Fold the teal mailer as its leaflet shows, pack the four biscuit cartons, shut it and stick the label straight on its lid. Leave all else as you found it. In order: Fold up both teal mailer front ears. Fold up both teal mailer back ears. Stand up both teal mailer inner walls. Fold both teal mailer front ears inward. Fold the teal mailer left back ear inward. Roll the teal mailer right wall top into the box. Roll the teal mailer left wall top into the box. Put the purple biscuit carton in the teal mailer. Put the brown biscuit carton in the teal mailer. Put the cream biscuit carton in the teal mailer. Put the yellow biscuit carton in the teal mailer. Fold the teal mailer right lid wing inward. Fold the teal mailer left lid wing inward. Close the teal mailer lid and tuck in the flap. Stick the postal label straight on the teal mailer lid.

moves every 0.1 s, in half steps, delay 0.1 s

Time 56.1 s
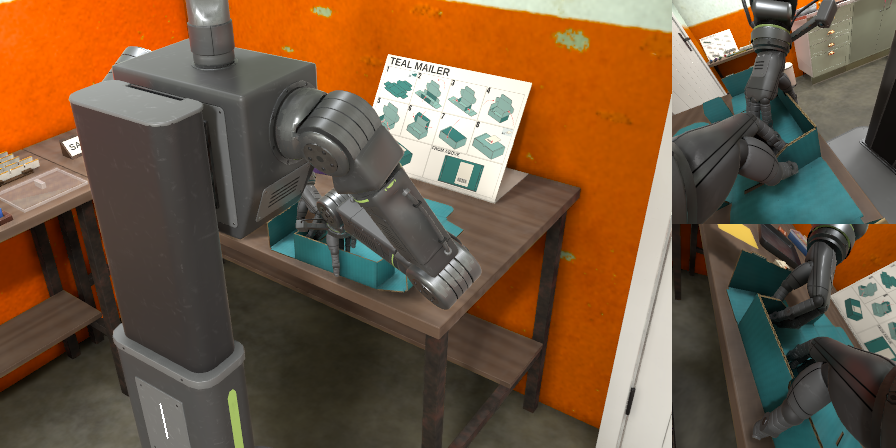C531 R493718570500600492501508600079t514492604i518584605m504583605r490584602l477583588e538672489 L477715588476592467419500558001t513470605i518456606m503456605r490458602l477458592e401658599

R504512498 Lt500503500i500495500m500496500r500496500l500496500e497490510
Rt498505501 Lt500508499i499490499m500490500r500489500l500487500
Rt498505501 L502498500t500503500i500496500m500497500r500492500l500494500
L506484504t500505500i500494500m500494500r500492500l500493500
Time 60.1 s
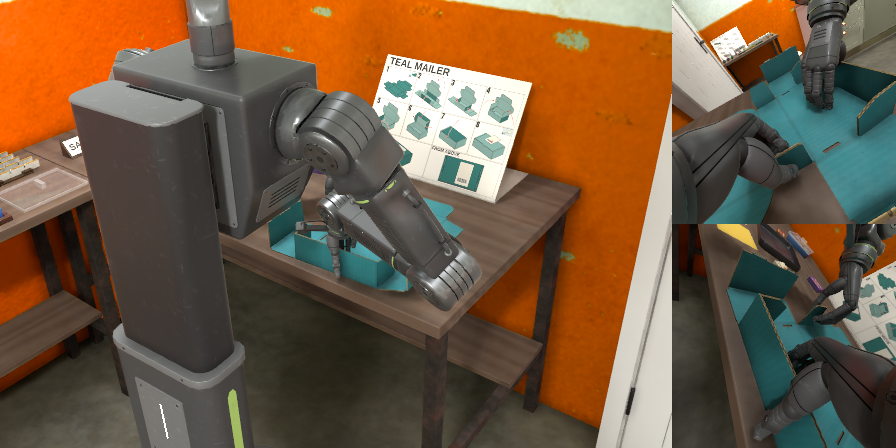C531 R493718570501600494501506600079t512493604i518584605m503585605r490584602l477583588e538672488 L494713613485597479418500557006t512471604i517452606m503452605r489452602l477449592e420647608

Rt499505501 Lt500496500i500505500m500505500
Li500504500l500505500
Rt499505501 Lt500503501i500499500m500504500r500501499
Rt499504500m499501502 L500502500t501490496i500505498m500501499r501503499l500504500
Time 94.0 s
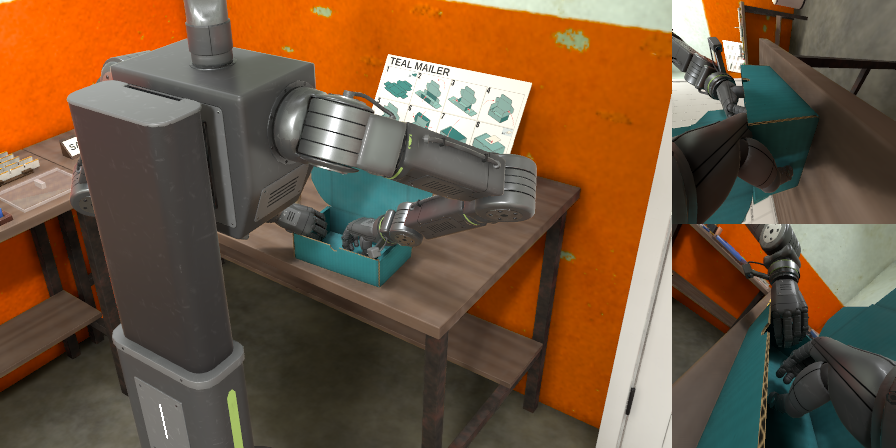C531 R502718576478594526437466570020t513523604i517556606m503556606r489556602l477558592e563641502 L480717593538571560416500554007t507470602i517452603m503449604r490450602l477447592e375669568

L504522502502498502500t506493498i500498500m500499500r500499500
Rt504484502 L502514502496502504500t506495499
L502506504490504505500t503497499i500499500
L502498506487504507500t500499500i500501500m500501500r500501500
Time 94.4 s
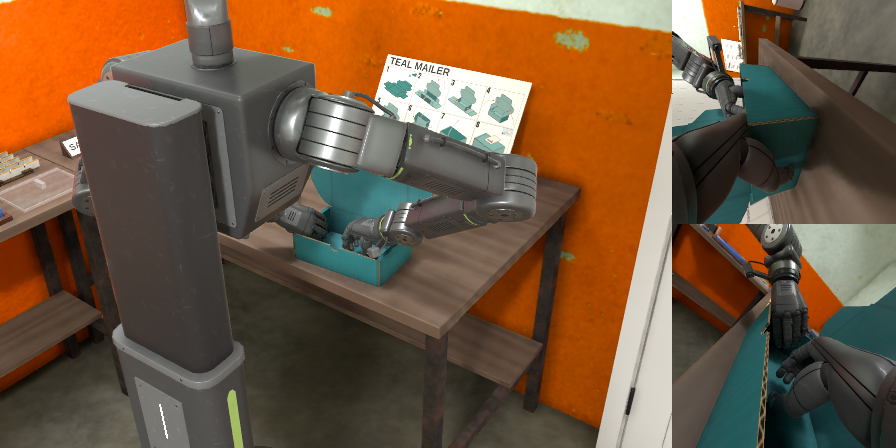C531 R502718576477594526437466570020t513524604i517556606m503556606r489556602l477558592e563641502 L480717593536574557416499555009t508471602i517450603m503448604r490450602l477447592e375668570

L504494504490502505500t499500500i500501500m500499500r500499500l500499500
Lt499501500i500499500l500498500
L500498500496500502500t499502500i500498500m500497500r500497500l500497500
Rt501484502 Li500497500m500497500r500497500l500496500
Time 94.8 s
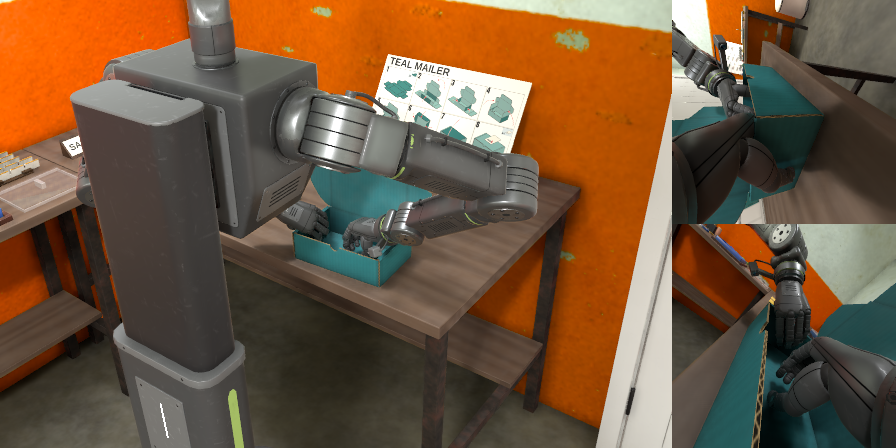C531 R503718576477594526437466570019t515524604i517556606m503556606r489556602l477558592e564641502 L480717594535578553417500555012t508473603i517450603m503447604r490448602l477445592e375667573

Lt499502499
Lt502503501i500497501m500498501r500494500l500495500
Rt501484502 L500488500498500502500t503507501i500493501m500495501r500492500l500494500
Rt500484502 L500466500490500505500t504507502i500493502m500495501
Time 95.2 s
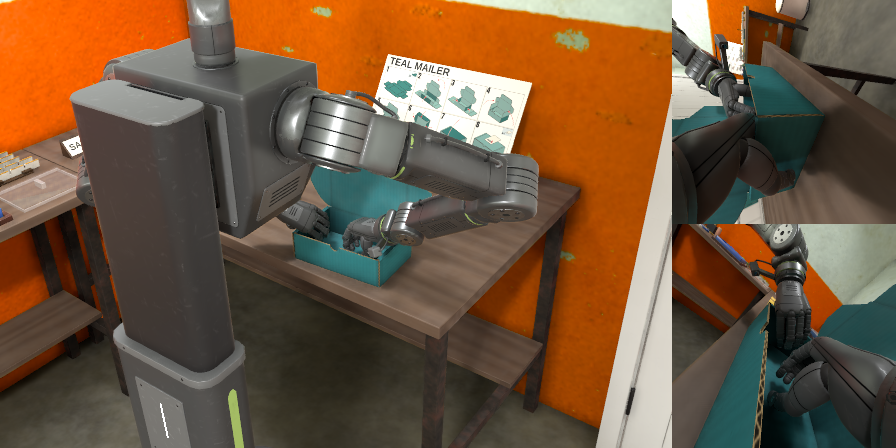C531 R502718576477594526437466570019t514524604i517556606m503556606r489556602l477558592e564641502 L480716594535578552417500555020t509477603i517445604m503443605r490442602l477439592e375667574

L500446498479500509500t503506501i500493501m500495500r500495500l500497500
L500436498469498508500
Rt500484502 L500436496461496507500t501503500m500498500l500498500
L500438494457494507500i500499500
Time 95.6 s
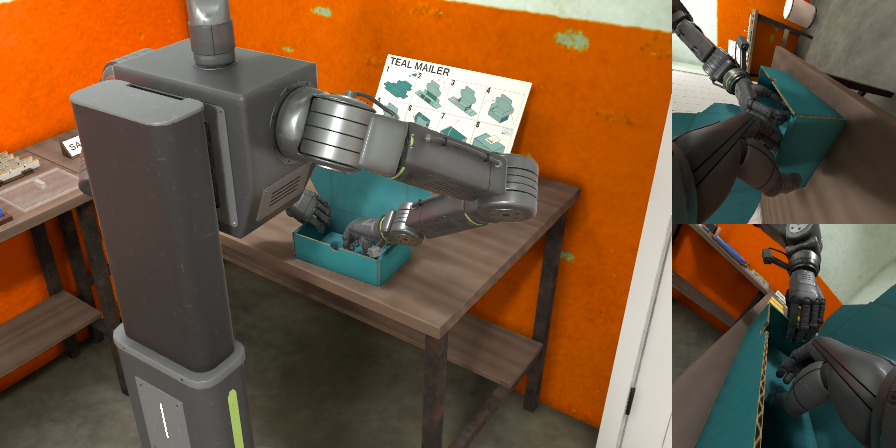C531 R502718576477594526437466570019t514524604i517556606m503556606r489556602l477558592e564641502 L480707594531586541416504554032t512483604i517438605m503438605r490437602l477436592e375663580

L507446490456498505500
Rt499484502 L517456487458502501500
L523472488464504495500
L523488490472504492500
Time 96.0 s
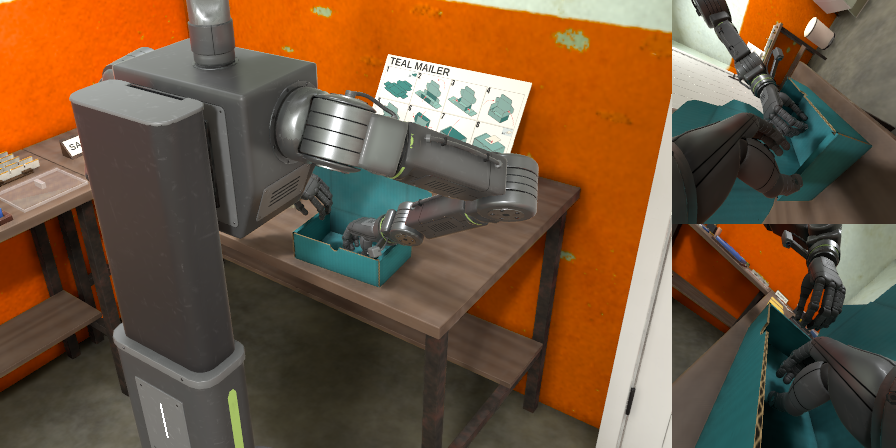C531 R502718576477594526437466570019t513524604i517556606m503556606r489556602l477558592e564641502 L482700591529594519416516552033t512484604i517438605m503438605r490437602l477435592e378661585

L517504491482504493500
L508518495
L504522496496502500500
Rt499484502
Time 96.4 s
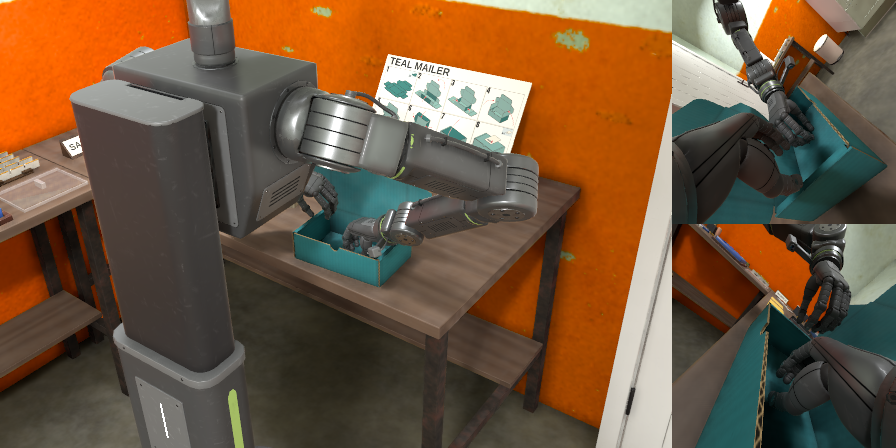C531 R502718576477594526437466570019t513524604i517556606m503556606r489556602l477558592e564641502 L484701590532594511417522552033t512484604i517438605m503438605r490437602l477435592e380662586

Rt498484501 L500508498
hold
Lt502501501
hold
Lt503502501
L502512500
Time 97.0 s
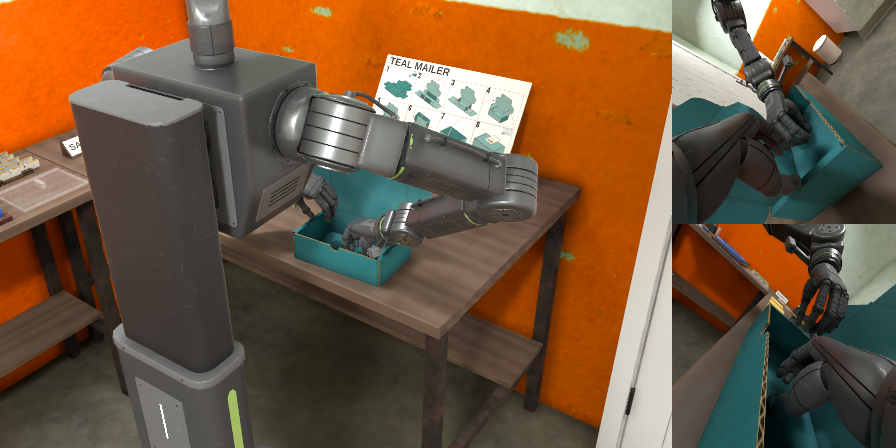C531 R502718576477594526437466570019t513524604i517556606m503556606r489556602l477558592e563641502 L484702590532594511417522552032t511483604i517438605m503438605r490437602l477435592e380662586

L502516500e501510488
L500522500t504503501e501510488
L502526498
L502530498
L502532500t506505501
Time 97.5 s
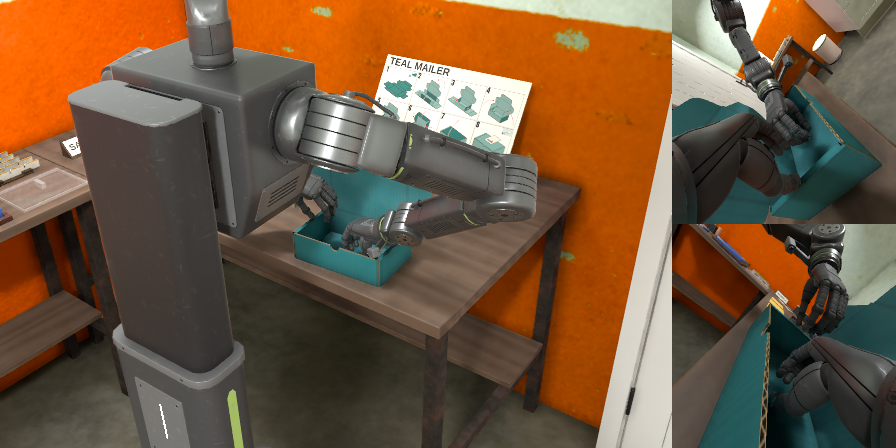C531 R502718576477594526437466570019t512524604i517556606m503556606r489556602l477558592e563641502 L484702590532594512417521552031t510481604i517438605m503438605r490437602l477435592e380662585

Rt500484502 L504532500t507506502
Rt501484502 L506530500496500498500t508507502
L506530500t509508503
Lt510509503
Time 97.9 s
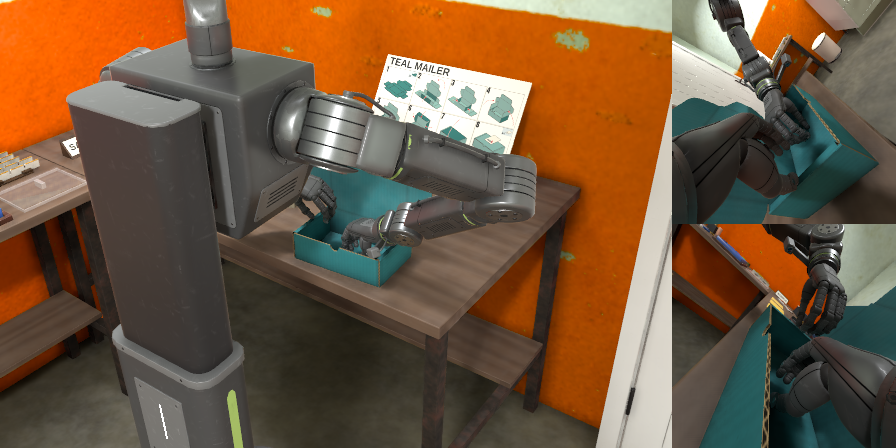C531 R502718576478594526437466570019t511524604i517556606m503556606r489556602l477558592e563641502 L483702590532594513417521551030t509480603i517438605m503438605r490437602l477435592e380662585

Rt502484502 Lt511509503
Lt512510502
Lt513511502
Lt514511502
R504506500 L506526500t514512502
R504494500e498488498 L506514500t515512502e505490492
R504476500e498470498 L506496500t516513502e505472492
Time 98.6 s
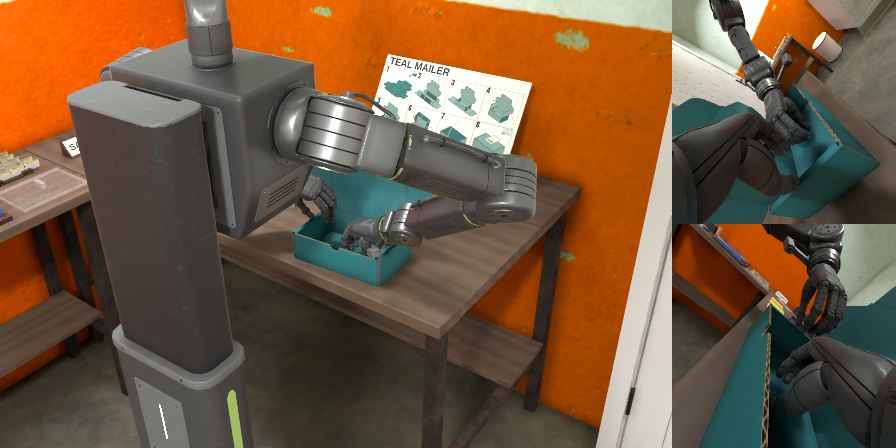C531 R502718576477594526437466570020t512523604i517556606m503556606r489556602l477558592e563641502 L484702590532594513417521551030t510481603i517438605m503438605r490437602l477435592e380662585

R504454500t502486501e498450498 L504472498e502454494
R500436500t501495500e502438498 L500452496t514511501e500444496
R498430498t499509499e502436500 L496438496t507506500e498440498
R496434496t499513499e502438500 L496436496t493495499e498440500
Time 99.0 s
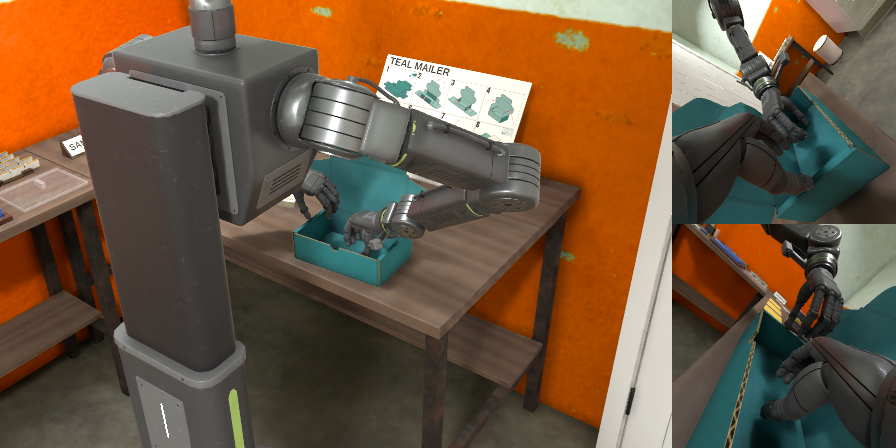C531 R503710576477594525438466570033t514510606i517556606m503556606r489556602l477558592e564632501 L485697590532594511417522551042t525493605i517438605m503438605r490437602l477435592e380654584

R498444496t499511499e498444502 L498444498t490492499e500444500
R500458498e494454502 L500458498t490492499e502448498
hold
Lt497498500
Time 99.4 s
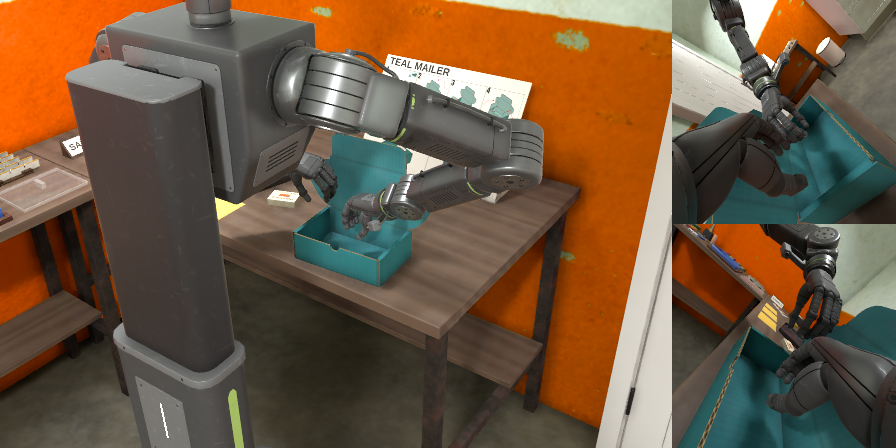C531 R503701576477594526437466570021t513522605i517556606m503556606r489556602l477558592e563624501 L484688590532594511417523551035t515485605i517438605m503438605r490437602l477435592e380645584

L498498498
hold
hold
hold
R506488494498504498500t500498500i500502500m500503500r500502500l500502500 L490502503498492504500t500502500i500497500m500497500r500497500l500498500
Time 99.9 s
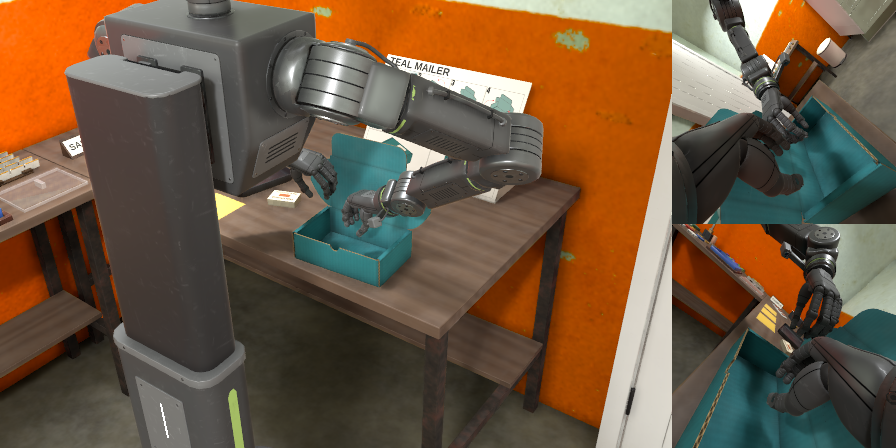C531 R503701576477594526437466570021t513522605i517556606m503556606r489556602l477558592e563623501 L484688590532594511417523551033t513484605i517438605m503438605r490437602l477435592e380645584

R515478487496506498500m500502500 L477506506493484508500t500503500i500496500l500497500
R532472474490514493500t500493500i500507500m500507500r500507500l500507500 L463510511487474511500t500507500i500493500m500494500r500494500l500494500
R545474459487520491500t500499500i500502500m500501500r500502500l500502500 L453512515483468513500t500503500i500498500m500498500r500498500l500498500
R558478450485524487500t500495500i500506500m500506500r500506500l500506500 L447514518481464513500t500506500i500494500m500494500r500494500l500494499
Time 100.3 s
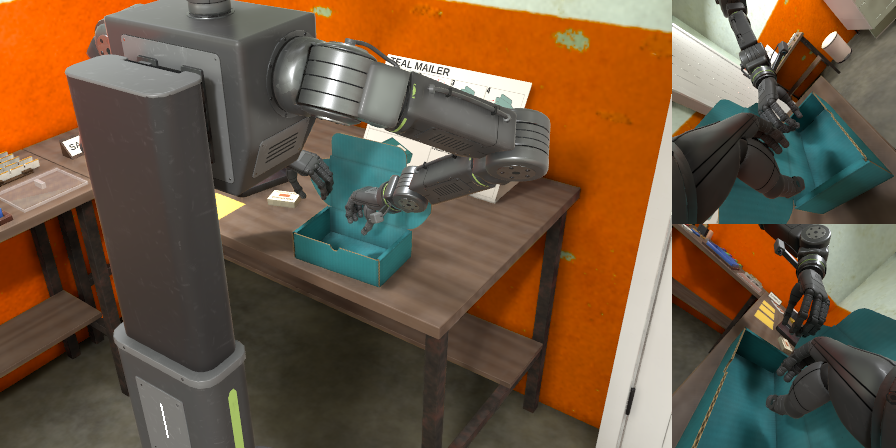C531 R507697573482596523441471575030t513518605i517561606m503561606r489561602l477563592e566619497 L479689592526596509411521540044t513489605i518432605m503433605r490432602l477430592e376644582

R562482442483526489500t500499500i500501500m500501500r500501500l500501500 L443514518481462515500t500502500i500498500m500498500r500498500l500498500
R569482433483530489500t500494500i500506500m500506500r500506500l500506500 L443516516481460515500t500507500i500493500m500493500r500493500l500496500
R574482421483534491500t500499500i500500499m500500499r500501500l500501500 L443514514483460515500t500502500i500498500m500498500r500498500l500499500
R577486403486540493500t500494500i500505500m500505500r500505500l500505500 L441512510487458515500t500507500i500494500m500493500r500493500l500496499
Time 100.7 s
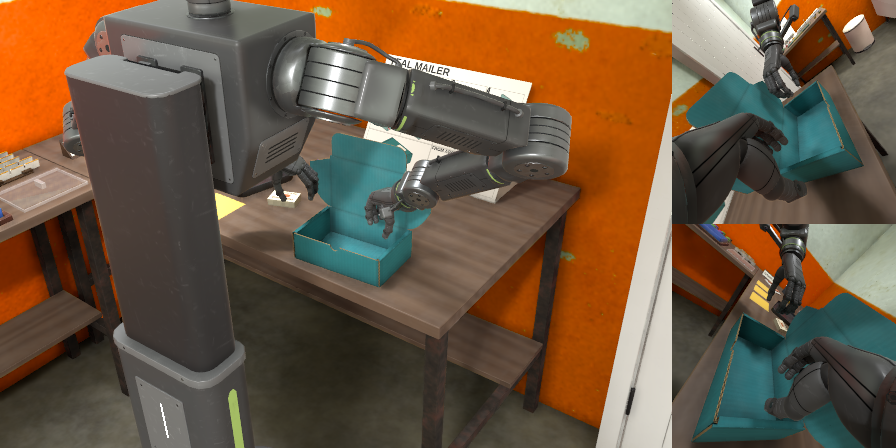C531 R518694562491598516453482586038t513514605i517565606m503564605r489565602l477567592e570614485 L470692595517598503403517517054t513494605i518427605m503427605r490427602l477426592e370641579

R580492389492544495500t500490500i500510500m500510500r500509500l501507500 L440508502489460517500t500503500i500498500m500497500r500498500
R581496379498546498500t500485500i500515500m500515500r500515500l500511498 L440506494493460520500t500506500i500494500m500494500r500494500l500494498
R581498375500548498500r500511500 L443502488496464522500
R581500375502548500500l500506498 L453500489499470518500
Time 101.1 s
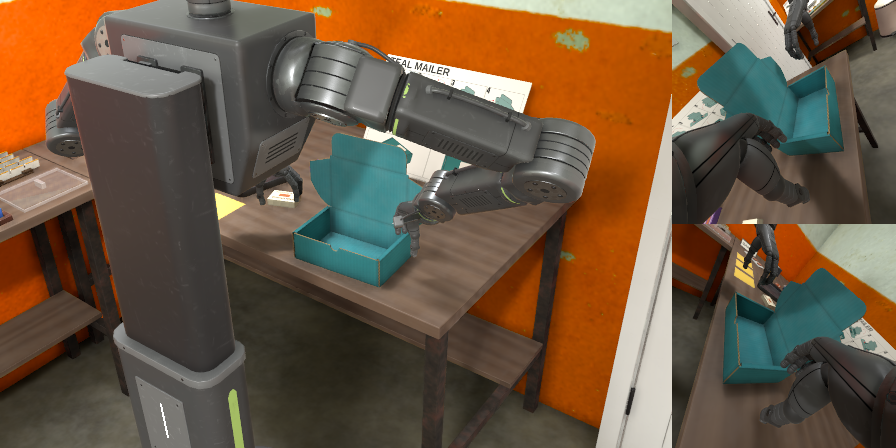C531 R532693544496599515476485596064t512501605i517578605m503578605r489578602l477576591e568611461 L460693594507600500400507494066t512500605i518421605m503421605r490421602l477420590e363639574

R581500375502548500500 L465500491499476514500
R579502375502548500500 L478500494
R579502375500548498500
R577500375500548498500 L496500498500498502500
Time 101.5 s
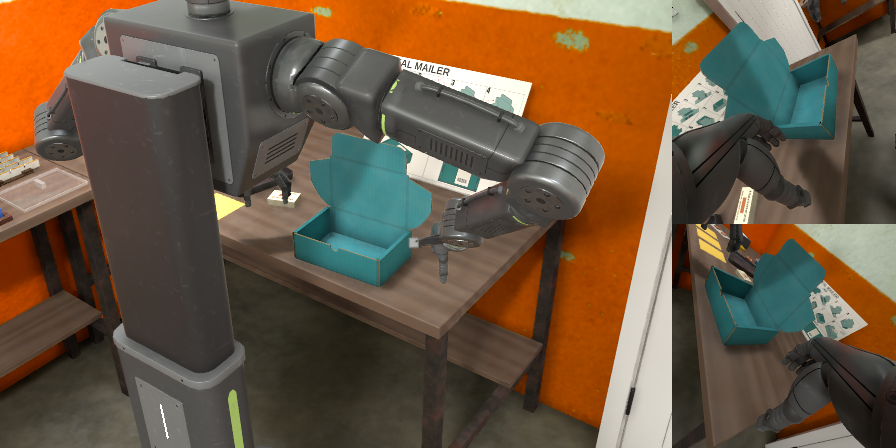C531 R545693523500599516504484599068t512499605i517579605m503579605r489580602l477580590e563602443 L455693593501600500401501483068t512501605i518421605m503421605r490420602l477419589e361639571

R577498377502548500500
R575498379502548500500
R572498385502546500500
R561498402502538500500
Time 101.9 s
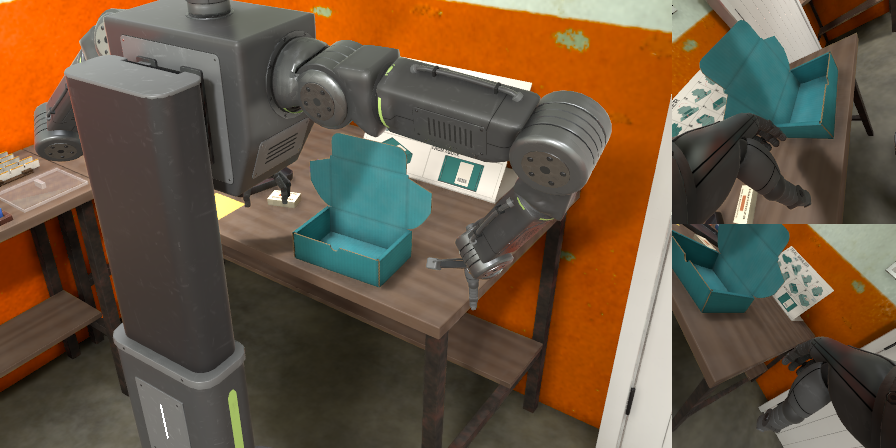C531 R558693504505599516530483594068t512499605i517580605m503579605r489580602l477580590e561590439 L455693593500600500401500483068t512501605i518421605m503421605r490420602l477419589e361639571

R547500425502530498500e493474487
R527500454
hold
hold
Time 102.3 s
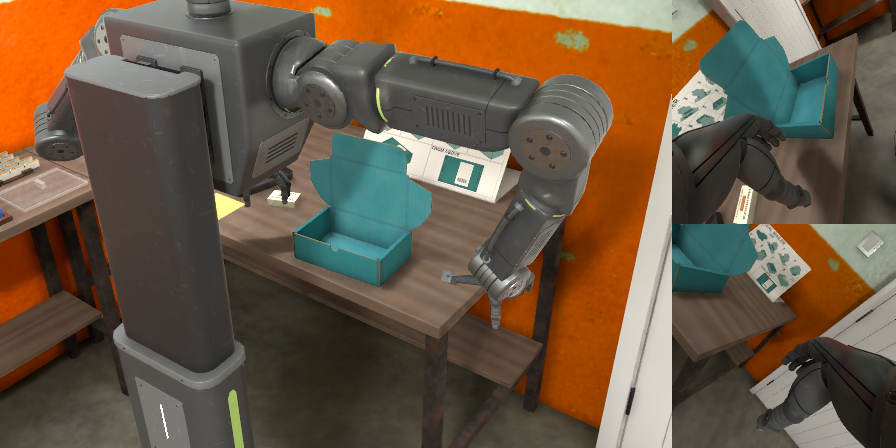C531 R564693494508598516542482589068t512499605i517580605m503579605r489580602l477580590e560586437 L455693593500600500401500483068t512501605i518421605m503421605r490420602l477419589e361639571

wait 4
L496500500
R498500498
hold
L496500500
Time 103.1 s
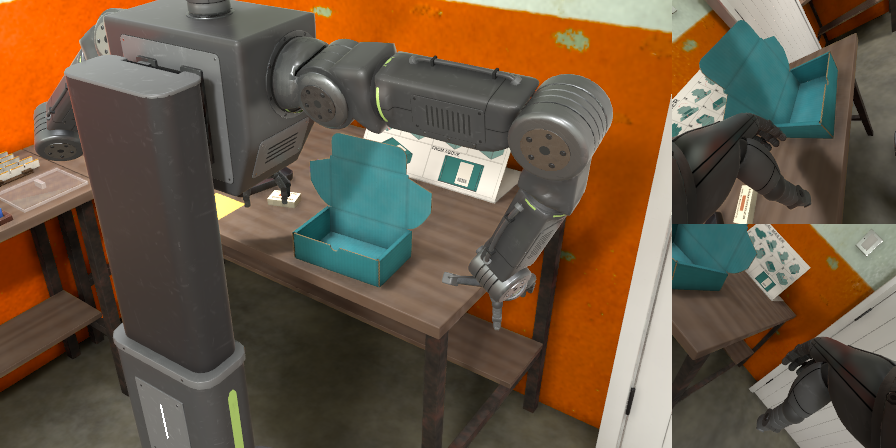C531 R565693494508598516542482589068t512499605i517580605m503579605r489580602l477580590e560586437 L455693593500600500401500483068t512501605i518421605m503421605r490420602l477419589e361639571

hold
hold
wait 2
B503505499
B508515497
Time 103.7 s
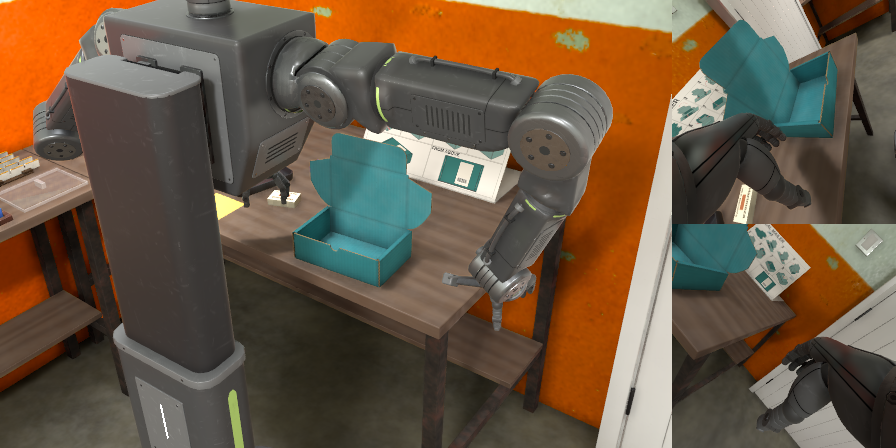C531 R564694494508598516542482589068t512499605i517580605m503579605r489580602l477580590e560586437 L455693593500600500401500483068t512501605i518421605m503421605r490420602l477419589e361639571

B514526495
B519536494
R495496510498502500500 B523545493
R498498506 B527552491
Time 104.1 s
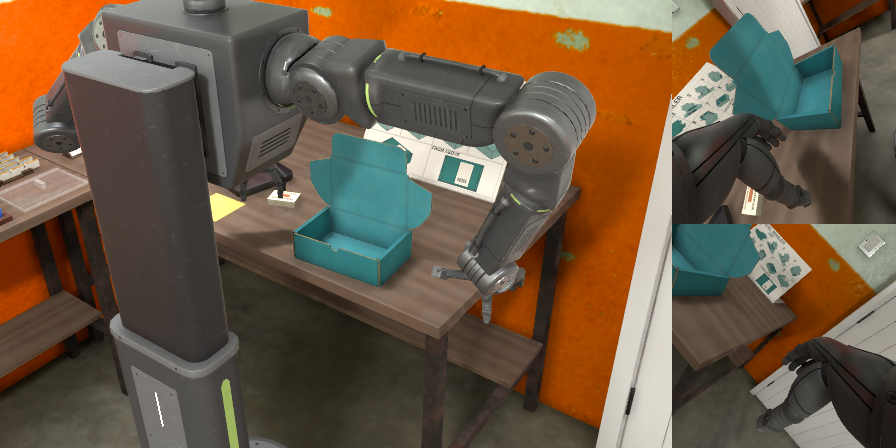C531 R559694503508598516543482588068t512499605i517580605m503579605r489580602l477580590e552586449 L450693604500600500401500485068t512501605i518420605m503421605r490420602l477419589e355638586

B530557490
B532560489
B532561489
B531559490
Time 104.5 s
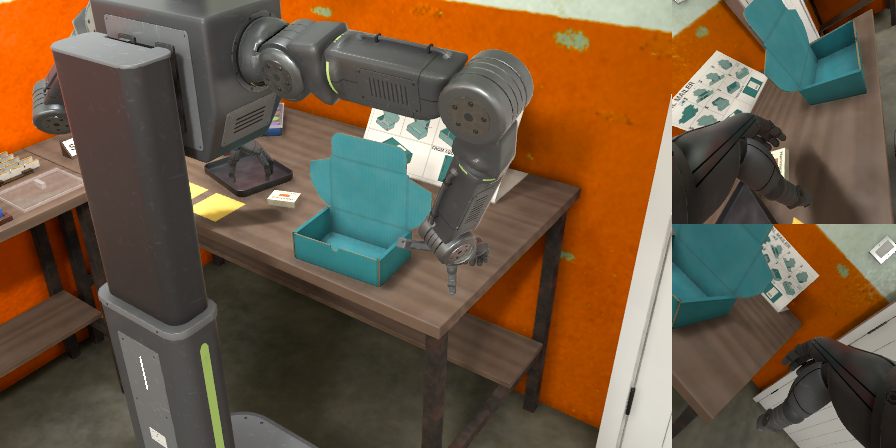C531 R547693524508599515546483587068t512499605i517580605m503579605r489580602l477580590e538586471 L442693629500600500401500488068t512501605i518420605m503421605r490420602l477419589e346639614

B530556491
B527551491
B523544492
B518535494
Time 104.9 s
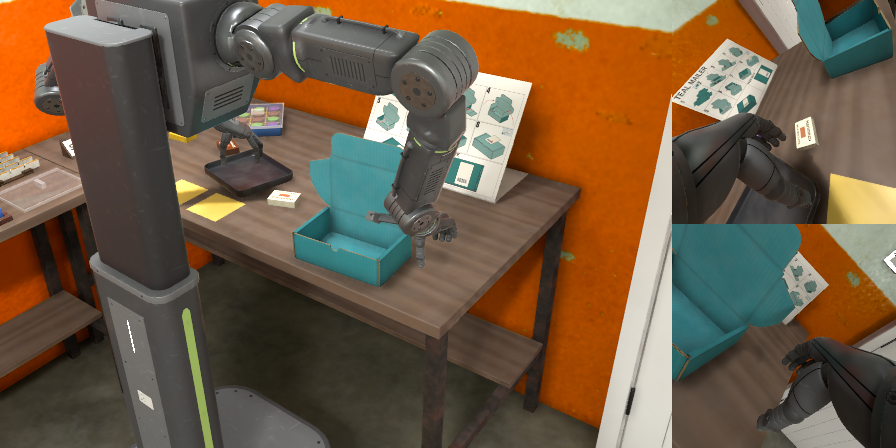C531 R536693545509599515549483586068t512499605i517580605m503579605r489580602l477580590e527586490 L434693652500600500400500490068t512501605i518420605m503421605r490420602l477419589e338639638

B513525496
B508514497
hold
hold
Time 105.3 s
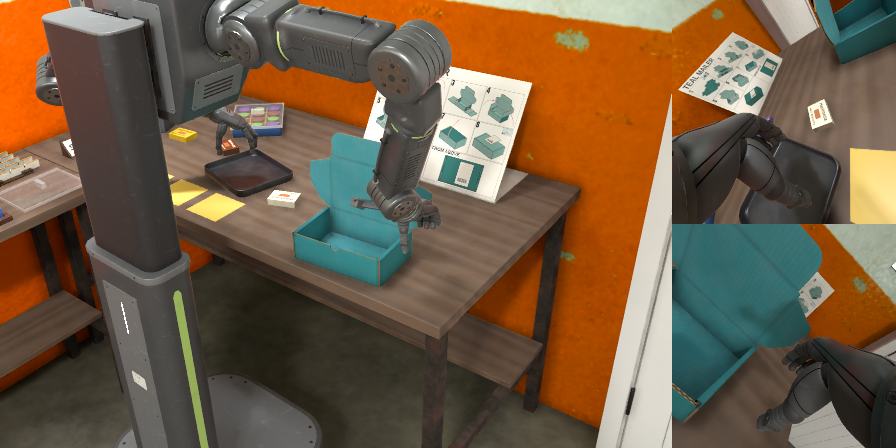C531 R532693553509599514550483585068t512499605i517580605m503579605r489580602l477580590e523586497 L431693662500600500400500491068t512501605i518420605m503421605r490420602l477419589e336639646

hold
hold
hold
hold
